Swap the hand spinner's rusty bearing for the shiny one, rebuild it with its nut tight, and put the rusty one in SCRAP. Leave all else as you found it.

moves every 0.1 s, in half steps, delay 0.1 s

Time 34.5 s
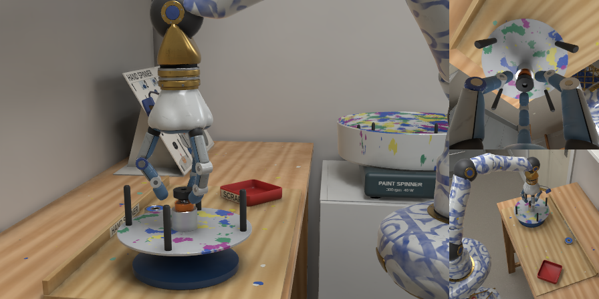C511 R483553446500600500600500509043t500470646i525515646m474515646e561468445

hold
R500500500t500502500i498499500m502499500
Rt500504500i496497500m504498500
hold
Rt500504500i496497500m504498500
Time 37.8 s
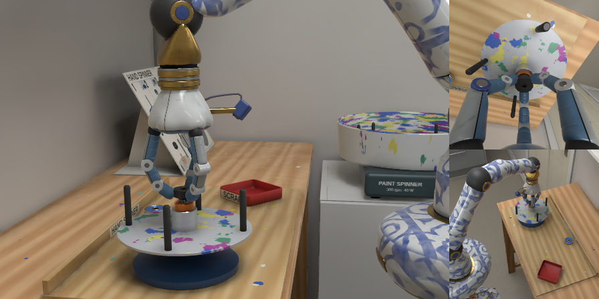C511 R483553447500600500469500405024t500480645i518510645m483510645e557464469

R500496500499392502500
R500496500500392500500
R500498500500394500500e495502513
R500496500499394502500
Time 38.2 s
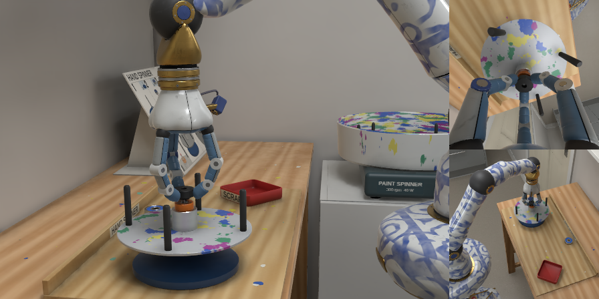C511 R483553447500600500549500413024t500480645i518510645m483510645e556465473

R500496500497394501500
R500498500498394499500
R500496500499394502500i469481476m531484477
R500498500499392502500
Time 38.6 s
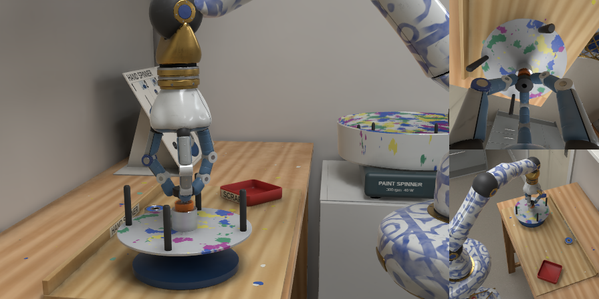C511 R483553447500600500597500475024t500480645i518509645m483510645e554466477

R500498500499400502500
R500496500500440500500
R500494500500480500500
Rt500522488i470482478m528484480
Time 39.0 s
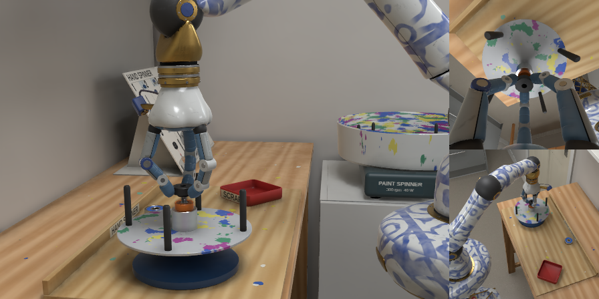C511 R483552447500600500595500532024t500480645i518509645m483510645e553467481

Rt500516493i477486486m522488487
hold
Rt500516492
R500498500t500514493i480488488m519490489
